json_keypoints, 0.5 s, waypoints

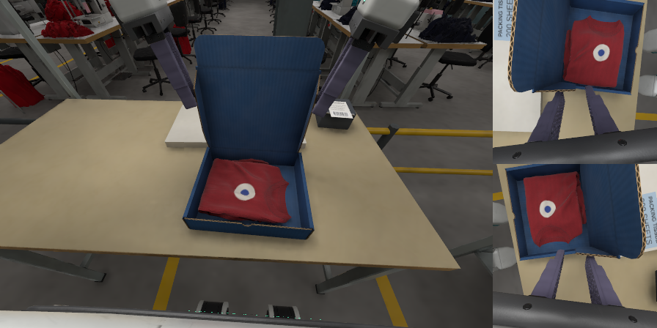R 479 -132 1073, 1 22 -97, 95 -31 -6, 37. L 492 142 1074, -1 -22 -97, -97 -22 6, 37. Base. Head 3 49. Camera 148 4 1257, 66 3 -75, 5 -100 0
{"right": {"points": [477.6, -158.6, 1189.8, 452.2, -123.1, 1074.5, 505.8, -140.8, 1071.1]}, "left": {"points": [493.4, 168.5, 1191.1, 465.0, 135.4, 1075.8, 520.0, 148.0, 1072.5]}, "base": [0.0, 0.0, 0.000], "head": [0.050, 0.850]}

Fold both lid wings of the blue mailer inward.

{"right": {"points": [479.0, -166.9, 1187.1, 452.5, -132.4, 1071.7, 508.6, -138.9, 1070.7]}, "left": {"points": [495.9, 176.8, 1188.3, 466.3, 144.7, 1073.0, 522.7, 146.0, 1072.0]}, "base": [-0.1, 0.0, 0.000], "head": [0.052, 0.850]}
